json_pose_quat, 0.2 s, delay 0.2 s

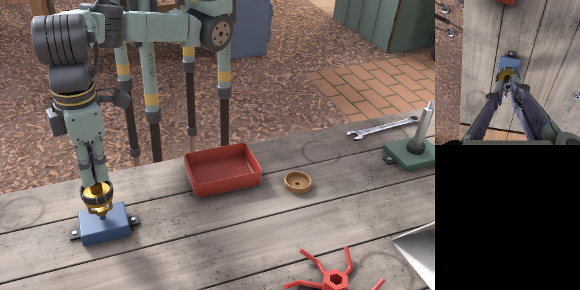R 623 -486 148, 0 0 -100, 100 -5 0, 14. Camera 1230 -616 648, -67 43 -61, 54 84 0
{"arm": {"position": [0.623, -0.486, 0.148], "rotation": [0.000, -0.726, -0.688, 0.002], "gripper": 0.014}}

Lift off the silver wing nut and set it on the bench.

{"arm": {"position": [0.623, -0.487, 0.150], "rotation": [0.000, -0.515, -0.857, 0.001], "gripper": 0.000}}
